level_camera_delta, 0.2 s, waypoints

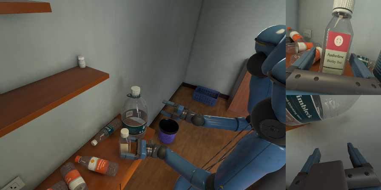R 174 596 754, -87 0 49, 0 -100 0, 78. L -66 676 496, -99 -17 0, 0 0 100, 94. Camera 760, 3 56 83, 100 -6 0

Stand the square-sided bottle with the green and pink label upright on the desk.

R500500500 L508498500500500500500
